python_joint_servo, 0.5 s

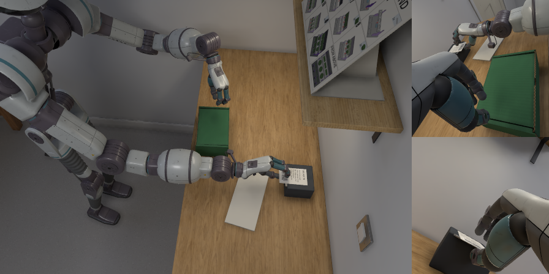R joints 49 -2 -12 56 0 -1 6, 1011 -37 950, 80 15 -57, 56 11 82, 27, tips 21 34 153, 30 82 154, 6 80 155. L joints 38 37 -15 109 59 -81 -12, 664 229 1015, 2 -7 -100, -74 67 -6, 19, tips 21 -39 153, 30 -78 155, 6 -78 154. Torso joints 547. Base. Camera 916 -831 2220, -16 56 -81, 96 28 0
right.servo_j([0.848, -0.040, -0.202, 0.981, -0.007, -0.014, 0.097])
right.gripper.move(0.027)
right.move_thumb(0.021, 0.034, 0.153)
right.move_index(0.030, 0.082, 0.154)
right.move_middle(0.006, 0.080, 0.155)
left.servo_j([0.663, 0.648, -0.264, 1.904, 1.029, -1.414, -0.207])
left.gripper.move(0.019)
left.move_thumb(0.021, -0.039, 0.153)
left.move_index(0.030, -0.078, 0.155)
left.move_middle(0.006, -0.078, 0.154)
torso.move(0.547)
base.move(0.000, 0.000, 0.000)

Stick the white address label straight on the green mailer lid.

right.gripper.move(0.014)
right.move_thumb(0.022, 0.039, 0.153)
right.move_index(0.030, 0.074, 0.154)
right.move_middle(0.006, 0.071, 0.155)
left.move_thumb(0.021, -0.038, 0.153)
